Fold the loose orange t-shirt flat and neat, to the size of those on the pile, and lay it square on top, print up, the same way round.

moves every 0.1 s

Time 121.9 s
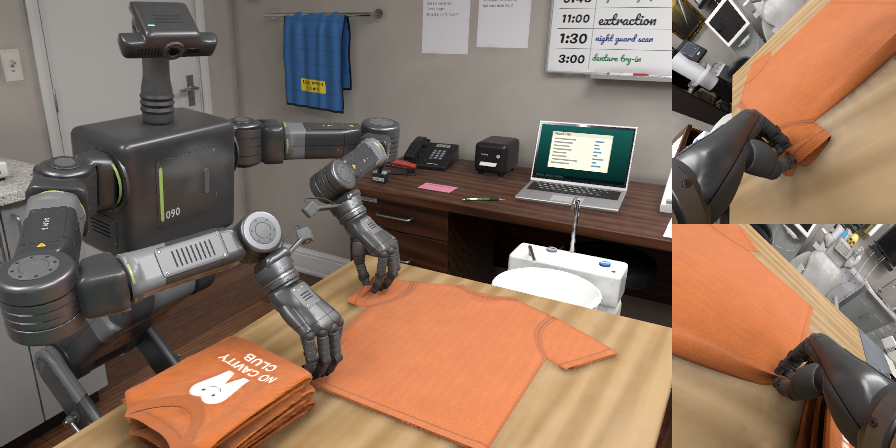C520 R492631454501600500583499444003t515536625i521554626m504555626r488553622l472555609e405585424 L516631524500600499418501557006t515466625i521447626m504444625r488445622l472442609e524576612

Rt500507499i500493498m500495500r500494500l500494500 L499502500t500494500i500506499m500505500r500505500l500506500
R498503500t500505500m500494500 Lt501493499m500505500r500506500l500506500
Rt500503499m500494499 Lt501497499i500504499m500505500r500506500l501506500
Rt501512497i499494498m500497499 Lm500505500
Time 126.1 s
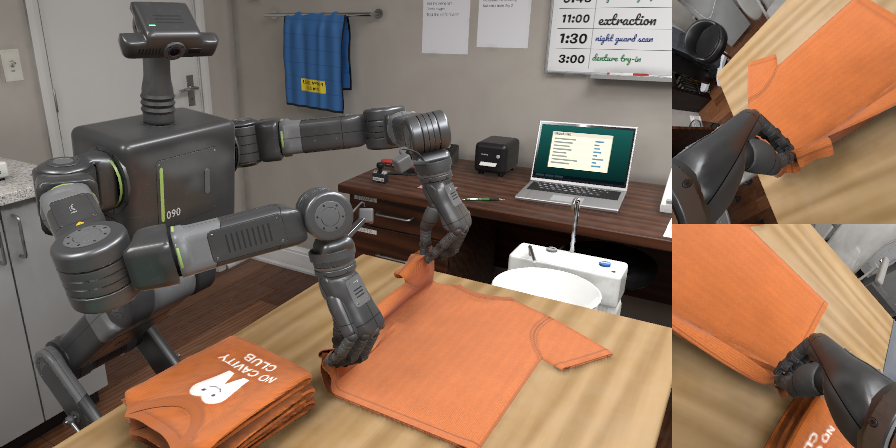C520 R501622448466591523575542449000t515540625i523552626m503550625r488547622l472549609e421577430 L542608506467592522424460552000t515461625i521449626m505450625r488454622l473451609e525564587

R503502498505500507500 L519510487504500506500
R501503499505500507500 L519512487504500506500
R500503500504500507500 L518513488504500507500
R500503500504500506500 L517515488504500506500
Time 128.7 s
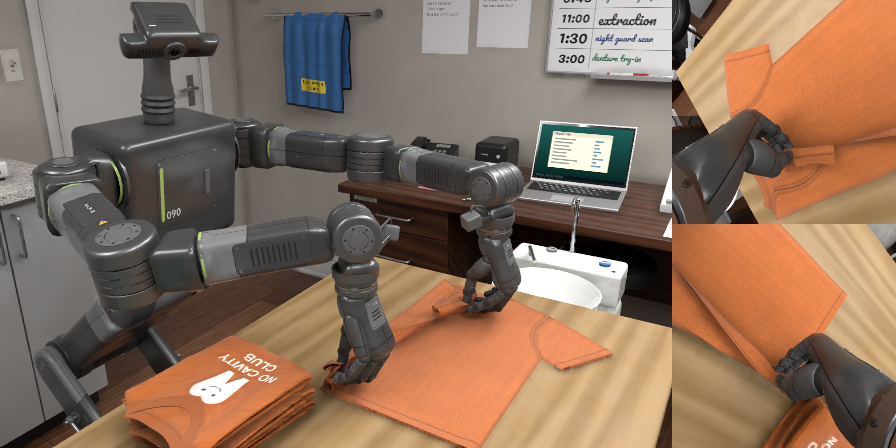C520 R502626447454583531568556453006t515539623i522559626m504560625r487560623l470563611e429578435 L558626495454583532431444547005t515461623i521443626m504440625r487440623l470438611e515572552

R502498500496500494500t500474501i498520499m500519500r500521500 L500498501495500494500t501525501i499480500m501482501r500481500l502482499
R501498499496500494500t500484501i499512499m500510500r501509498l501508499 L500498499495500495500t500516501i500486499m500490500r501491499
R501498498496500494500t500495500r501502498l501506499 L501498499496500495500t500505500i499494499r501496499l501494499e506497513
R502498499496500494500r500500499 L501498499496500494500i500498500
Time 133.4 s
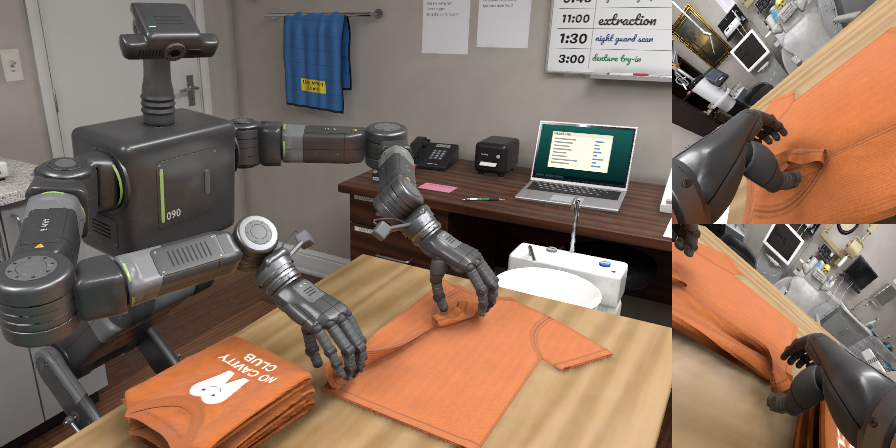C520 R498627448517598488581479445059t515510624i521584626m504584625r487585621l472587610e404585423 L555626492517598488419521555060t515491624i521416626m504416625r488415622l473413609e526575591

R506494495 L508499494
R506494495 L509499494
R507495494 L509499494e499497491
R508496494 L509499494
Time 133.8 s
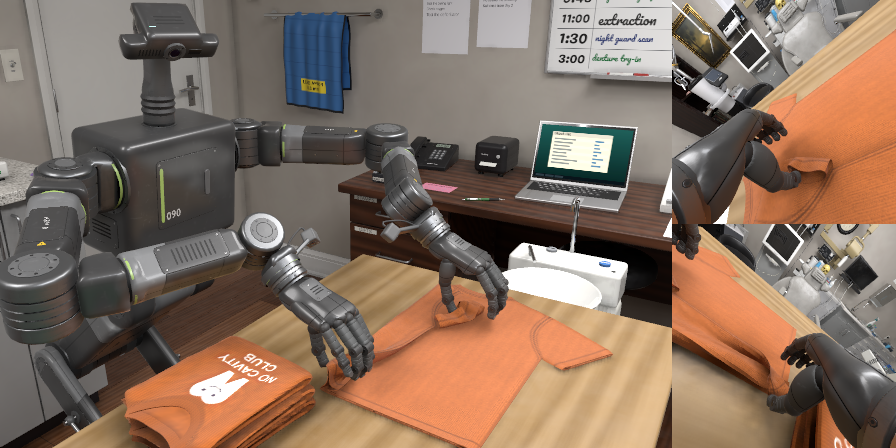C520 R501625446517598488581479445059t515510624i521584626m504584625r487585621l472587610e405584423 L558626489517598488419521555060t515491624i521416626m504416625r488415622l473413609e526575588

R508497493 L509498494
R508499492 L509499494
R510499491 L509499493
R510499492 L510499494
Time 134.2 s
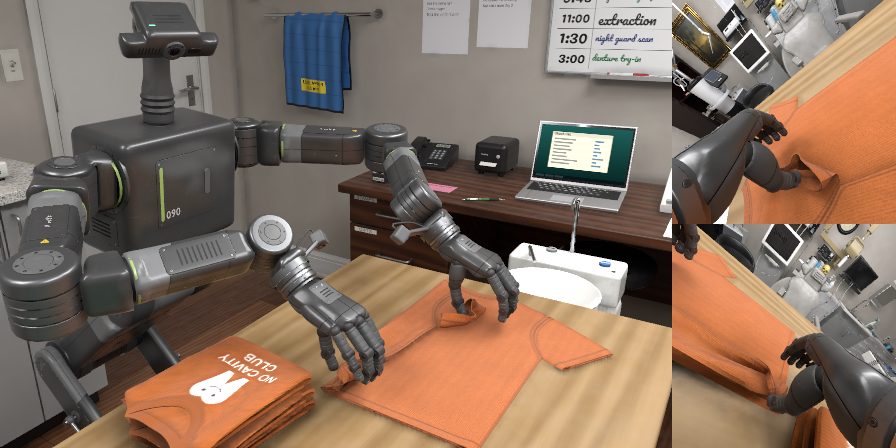C520 R505625443517598488581479445059t515510624i521584626m504584625r487585621l472587610e406583424 L562626486517598488419521555060t515491624i521416626m504416625r488415622l473413609e526575585

R510499492 L510499494
R509499492 L509499494
R509500492 L509500494
R508502493 L509499494
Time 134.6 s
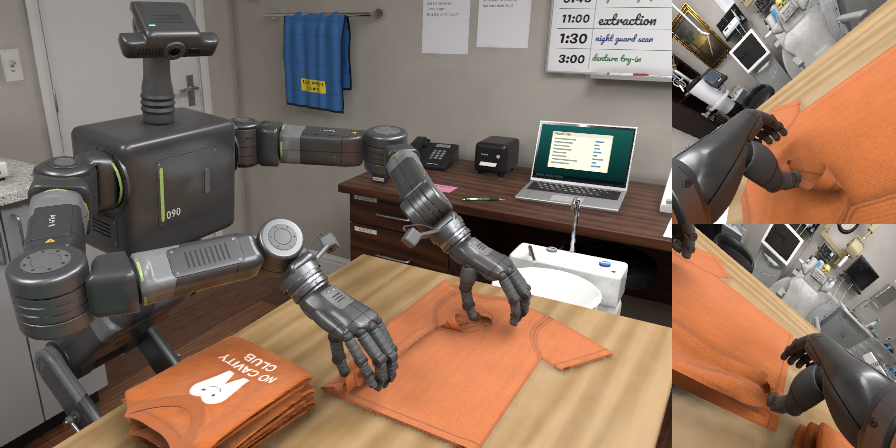C520 R509625440517598488581479445059t515510624i521584626m504584625r487585621l472587610e408583425 L566627484517598488419521555060t515491624i521416626m504416625r488415622l473413609e525575581

R508503493 L509499494
R508503492 L510499494
R509502492 L510499494
R509501492 L509499493
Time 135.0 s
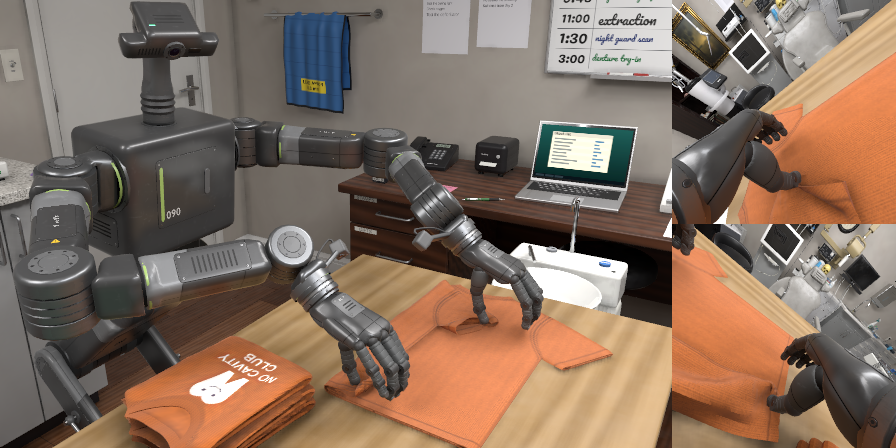C520 R513626436517598488581479445059t515510624i521584626m504584625r487585621l472587610e410584425 L571627481517598488419521555060t515491624i521416626m504416625r488415622l473413609e524576577

R509500492 L509499494
R510499492 L509498494
R511499491 L509497494
R512499490 L510498494
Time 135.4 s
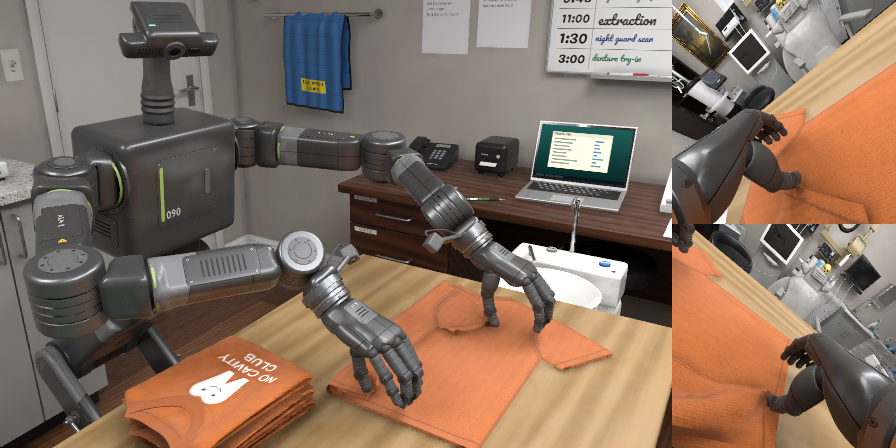C520 R517627432517598488581479445059t515510624i521584626m504584625r487585621l472587610e413584426 L575627478517598488419521555060t515491624i521416626m504416625r488415622l473413609e523576573

R511498491 L509498495
R507498495 L506498497
L501498499e499497495
hold
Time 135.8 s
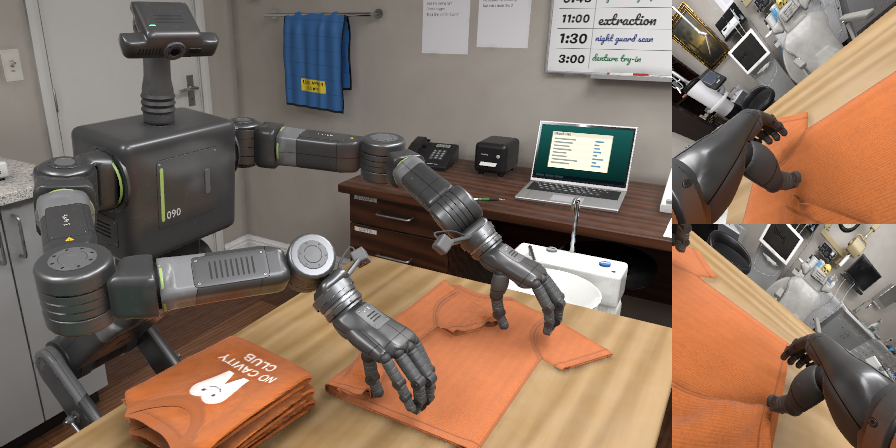C520 R521627429517598488581479445059t515510624i521584626m504584625r487585621l472587610e415583427 L577627476517598488419521555060t515491624i521416626m504416625r488415622l473413609e523576570

hold
R499499500
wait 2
L500500501
R499499500
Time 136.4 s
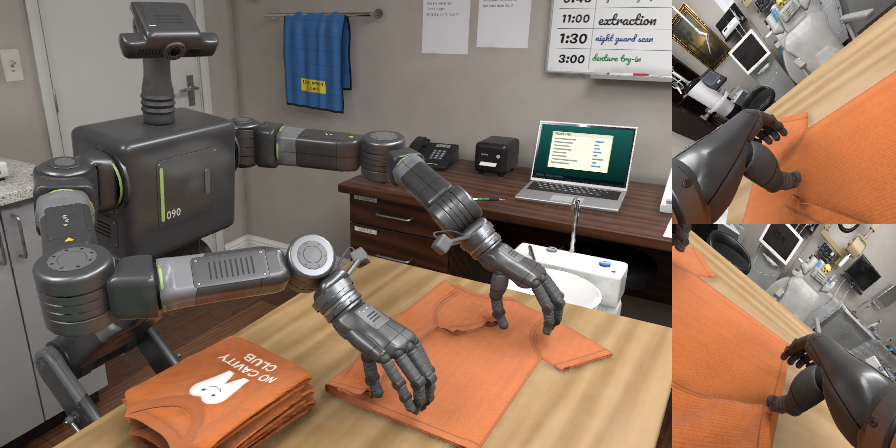C520 R520627429517598488581479445059t515510624i521584626m504584625r487585621l472587610e415584427 L577626476517598488419521555060t515491624i521416626m504416625r488415622l473413609e523576570

hold
hold
R500497502501500502500t500507500i500495500m500494500r500494500l500496500 L500497502501499502500t500494500i500505500m500505500r500506500l500506500
R501495503502500504500t500512500i500489500m500489500r500489500l500490500 L501495503503499504500t500488500i500511500m500511500r500511500l500512500
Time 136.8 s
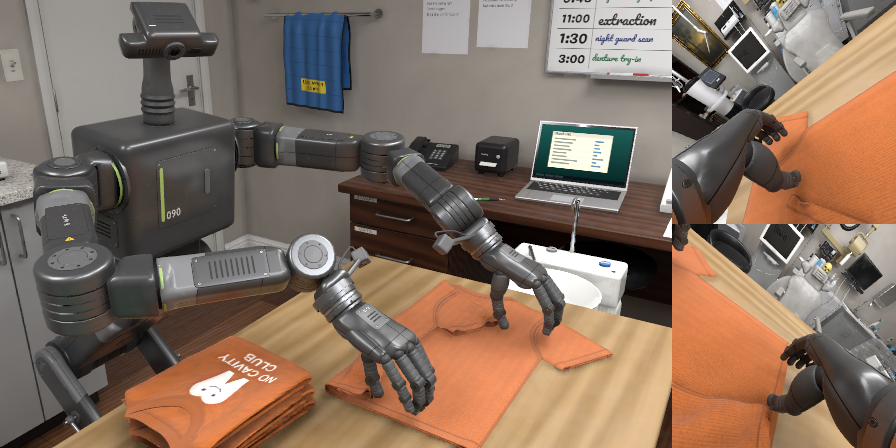C520 R520627429516598489581481445054t515513624i521582626m504581626r487582621l473585610e415583427 L578626476516598489419519555055t515488624i521418626m504418625r488418622l473417609e523576570

R502492503504500506500t500512500i500488500m500488500r500488500l500490499 L502492503504500506500t500488500i500512500m500512500r500512500l500512500
R502492504505500507500t500503500i500499500m500499500r500494500l500493499 L501492503505500507500t500499500i500501500m500501500r500505500l500504500
R502491504505500508500t501514498i500493499m500496499r500495500l500494500 L501491503505500507500t501491499i500505499m500502500r500505500l500504500
R502492504505500507500t500502500i500496500m500497500l500497500 L501492504505500507500t500501500i500503500m500502500r500502500l500502500
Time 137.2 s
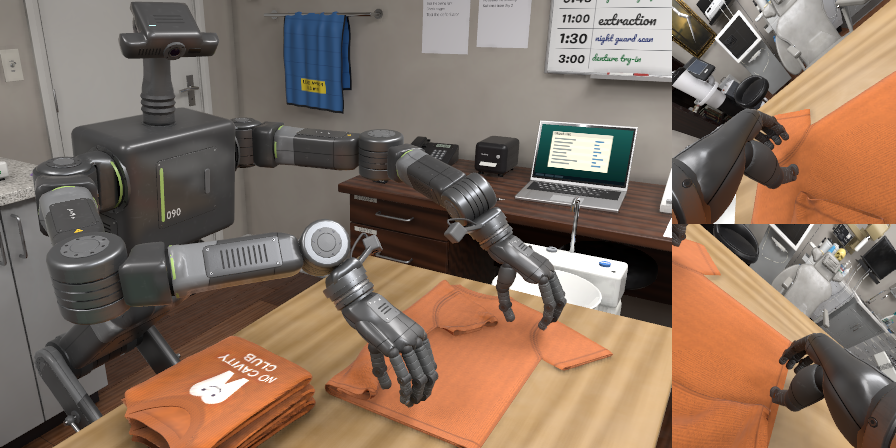C520 R521624431506600496583493444033t516525624i521573625m504573625r487572621l472574609e419580429 L578624478506600496417507556037t515478624i521427625m504425625r488428622l472426609e521574566

R501492504504500506500t499500500i500497500m500498500l500497500 L501492504504500506500t500497500i500505500m500505500r500503500l500503500
R500494503503500505500t500510498i500493499m500495499 L500494504503500505500t500497500i500502500m500501500
R500495503t500499500i500499500m500499500 L499495502502500503500t501481496i500509498m500504499
R500497501501500501500 Lt499500500i500501500m500501500
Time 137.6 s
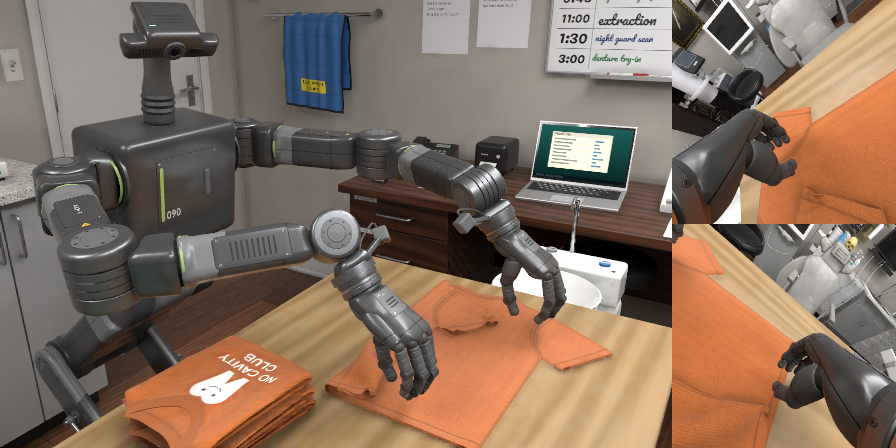C520 R521622432500600500583500444025t515529623i521568625m504569625r487570621l472572609e422578430 L578622479500600500417500556022t516469623i521434624m504430625r488430622l472428609e520572562

L499499501500500500500t500492498i500506499m500504499
Lt499509502i500496501m500500501
Ri500501500 Lt500505501
hold
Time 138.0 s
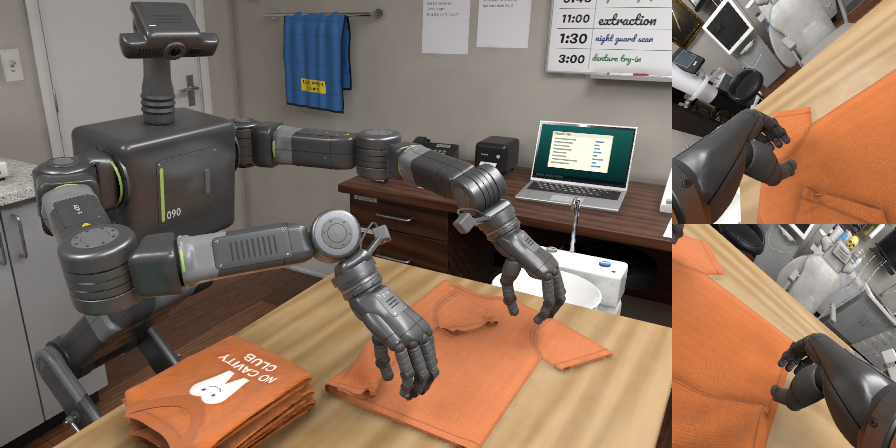C520 R521622432500600500583500444031t515524624i521570625m504570625r487570621l472572609e423578431 L578622479500600500417500556029t515475624i521431625m504430626r488430622l472428609e520572562

hold
R499498502
hold
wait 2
B501500500
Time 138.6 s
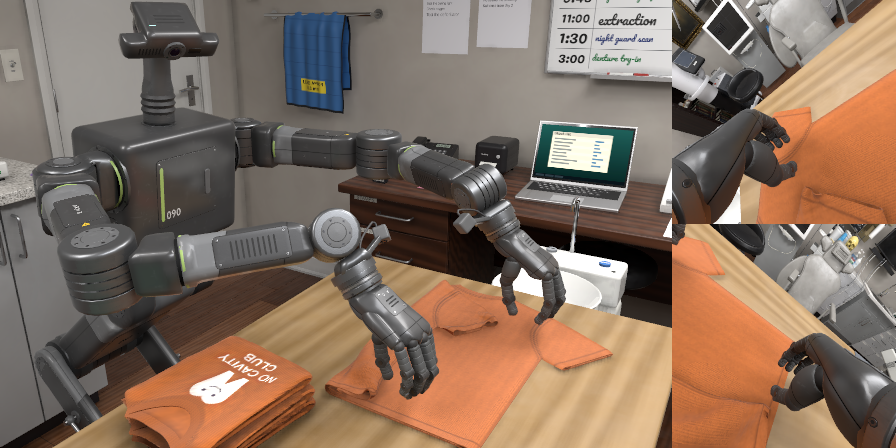C520 R521622432500600500583500444031t515524624i521570625m504570625r487570621l472572609e423578431 L578622479500600500417500556030t515476624i521431625m504430626r488430622l472428609e520573562

B508500500
B520500500
B533500499
R503503498500500501500 B541500499
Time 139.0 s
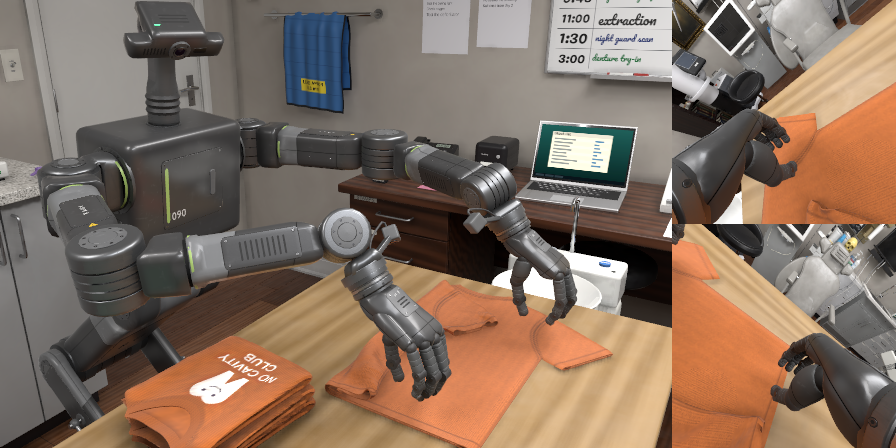C520 R525621430500600500583499444031t515524624i521570625m504570625r487570621l472572609e429578427 L582621476500600500417501556030t515476624i521431625m504430626r488430622l472428609e526573557

B543500499
B537500499
B526500499
B512500500
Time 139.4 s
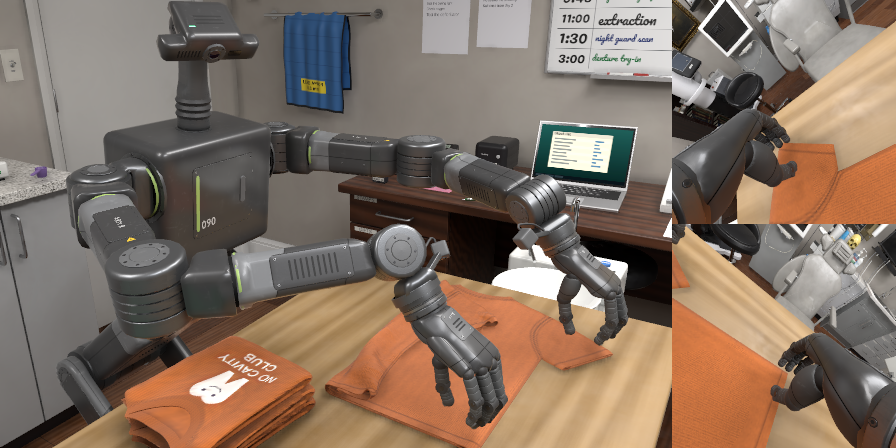C520 R541623418499600500582501443031t515524624i521570625m504570625r487570621l472572609e442578417 L598623464499600500417499556030t515476624i521431625m504430626r488430622l472428609e540572549

hold
hold
hold
hold
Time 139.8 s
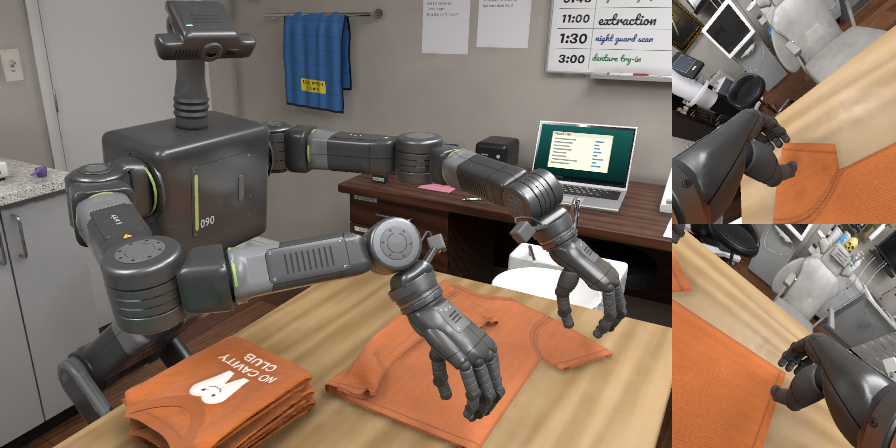C520 R540621419500600499583500444031t515524624i521570625m504570625r487570621l472572609e442578417 L597621465500600500417500556030t515476624i521431625m504430626r488430622l472428609e540572549

hold
hold
hold
hold
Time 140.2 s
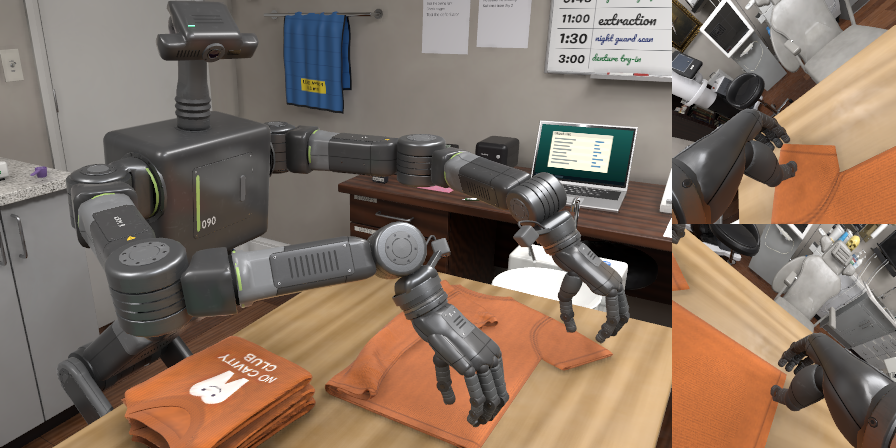C520 R541622418499600500583500444031t515524624i521570625m504570625r487570621l472572609e442578417 L598622464500600500417500556030t515476624i521431625m504430626r488430622l472428609e540573548

R499498501
hold
hold
R499503502 L499503503
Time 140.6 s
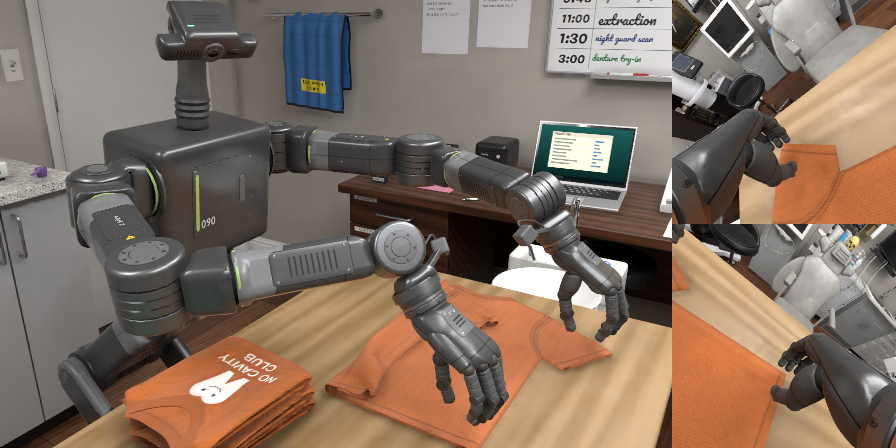C520 R541622418500600500583500444031t515524624i521570625m504570625r487570621l472572609e442578417 L598622464500600500417500556030t515476624i521431625m504430626r488430622l472428609e540573548

R499507504 L500507505
R500510503500500499500 L500510505
R500510502 L500510503
R499511501 L499510501
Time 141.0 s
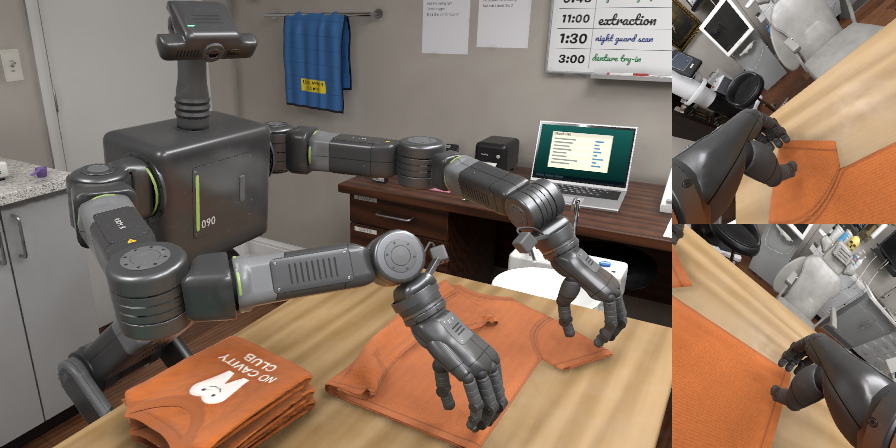C520 R541626419500600500583500444031t515524624i521570625m504570625r487570621l472572609e442580417 L598626466500600500417500556030t515476624i521431625m504430626r488430622l472428609e540575550

R499510501 L499509501
R499508500 L498508501
R499505500 L499506501
R499504501 L499504501
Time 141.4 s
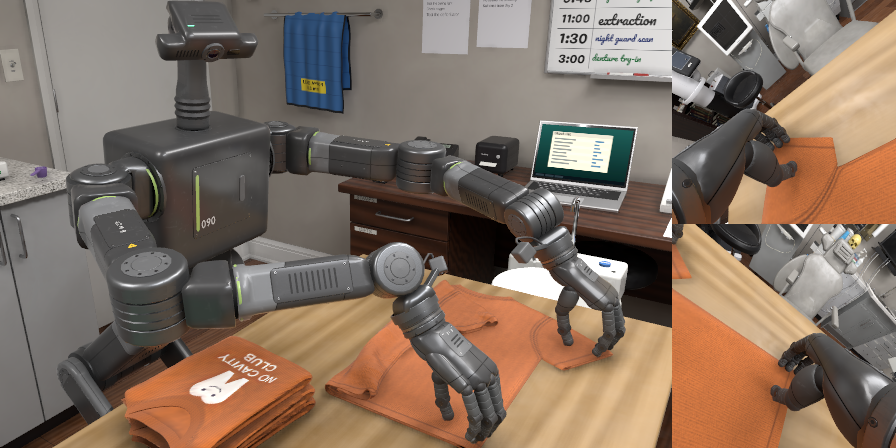C520 R541630419500600500583500444031t515524624i521570625m504570625r487570621l472572609e442581417 L598630466500600500417500556030t515476624i521431625m504430626r488430622l472428609e540577550

R500503501 L499503501
R500503501 L499502501
R499502501 L499503501
R499503501
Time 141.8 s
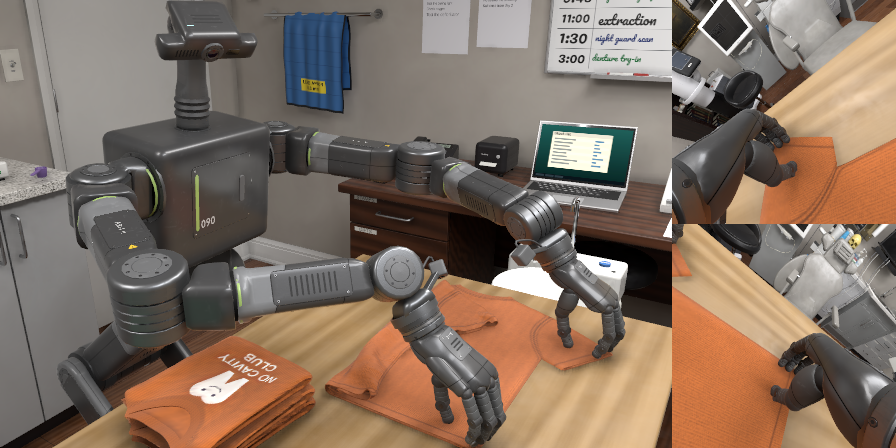C520 R541631419501600500583499444031t515524624i521570625m504570625r487570621l472572609e442582417 L598631466500600500417500556030t515476624i521431625m504431625r488430622l472428609e540577549

L499503501i500499500
hold
Rt500500501 L499504501m500499500
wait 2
R499504500 Li500499501
Lt501501501
Lm501499500
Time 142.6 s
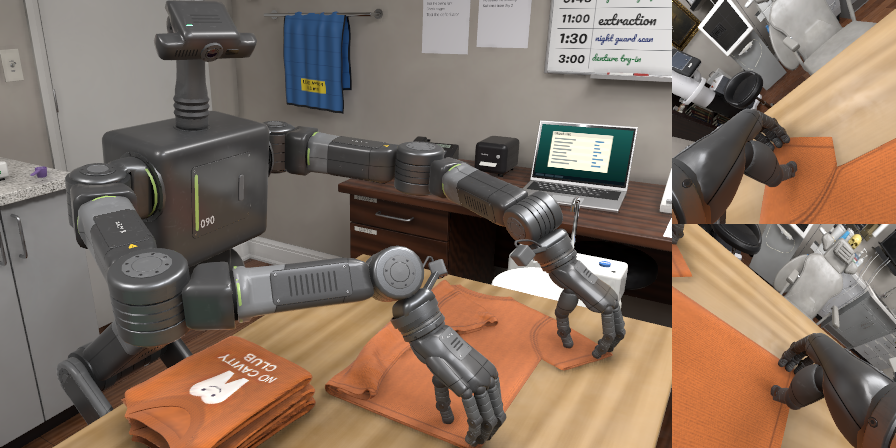C520 R541631419501600500583499444031t515524625i521570625m504570625r487570621l472572609e442582418 L598631466500600499417501556030t515476624i521431626m504430625r488430622l472428609e540577549

hold
R499504501t500505500i500496500m500496500r500496500l500495500 Lt500496500i500504500m500504500r500505500l500504500
R498504501t500506500i500495500m500495500r500495500 L497504502t500494500i500506500l500505500
R497503502i500495500m500495500l500495500 L496504503m499505500r500505500l500505500
R496503502t501507499i500495500m500495500r500495500l500495500 L496503504t501494500i500506500m500505500r500505500l500505500
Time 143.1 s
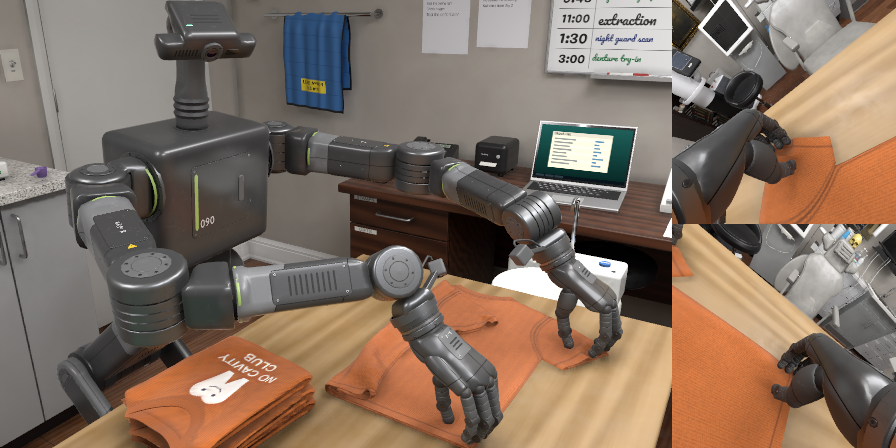C520 R541631419500600500583500444023t514527625i521565625m504566625r487566621l472568609e442582417 L598631466500600499417501556023t514472625i521435626m504434625r488435622l472432609e540577550

R496503502t501506499i500495500m500495500r500495500l500495500 L497503503t501494500i500506500m500505500r500505500l500505500
R496503502t501506500i500495500m500495500r500495500l500495500 L496503503t500494500i500506500m500505500r500505500l500505500
R496503502i500495500m500495500r500495500l500495500 L496504503t500494499i500507499m500505500r500505500l500505500
R496503502t500504500i500494500m500495500r500495500l500495500 L496503504t500493499i500507499m500505500r500505500l500505500
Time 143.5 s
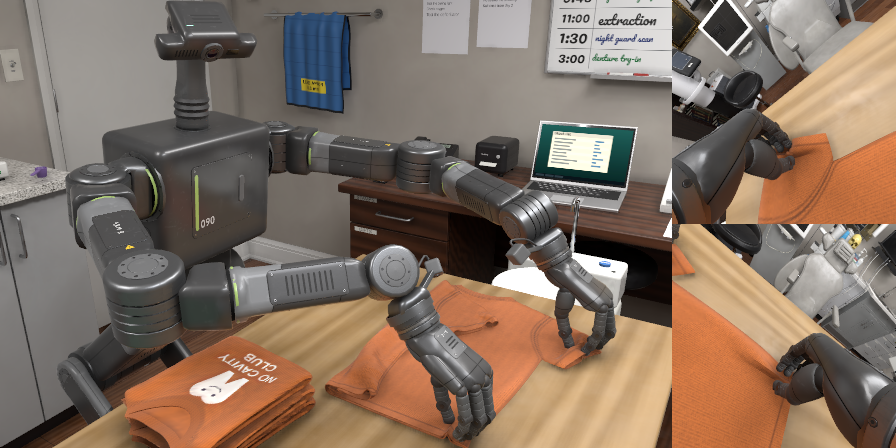C520 R540631420501600500583500444013t515532624i521561626m504560625r487561621l472562609e441582417 L597631466500600499417501556012t514467625i521441626m504439625r488440622l472437609e541577551

R496503502t500505500i500494500m500495500r500495500l500495500 L496503504i500506500m500505500r500505500l500505500
R496503502t500505500i500494500m500495500r500495500l500495500 L496503504t500495500i500504500m500505500r500505500l500505500
R496503502t500505500i500494500m500495500r500495500l500495500 L497503503t500496500i500505500m500505500r500505500l500506500
Rt500505500i500493499m500495500r500495500l500495500 Lt500496500i500506499m500505500r500506500l500506500
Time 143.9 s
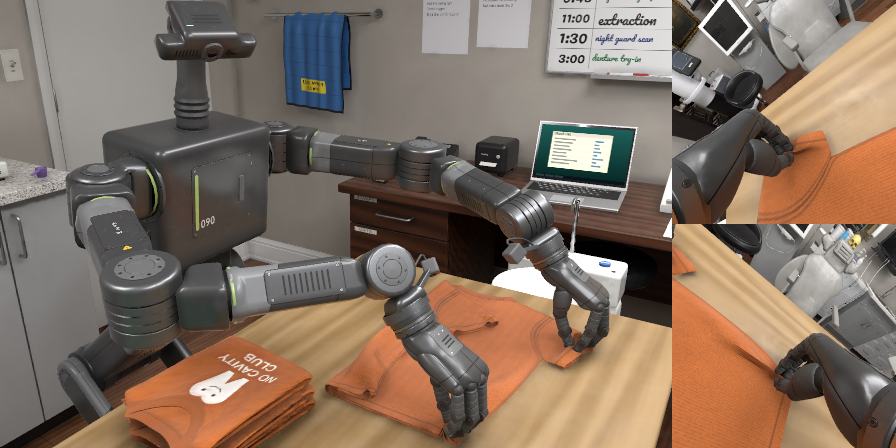C520 R539631421501600500583499444003t515537625i521555626m504555626r487555622l472556609e440582416 L596631467500600499417501556001t515462625i521447626m504445625r488446622l472444609e542577553

Rt500506500i500492498m500494500r500495500l501495500 L498504502t500495500m500505500r500506500l501506500
Rt500506500m500494500r500495500l501495500 Lt500493500i500503499m500506500
R498504501t501508498m500497499r500496500 Lt501494498i499505498m500502499
Rt502523491i498486494m500493496 Lt502479492i498514495m501506497
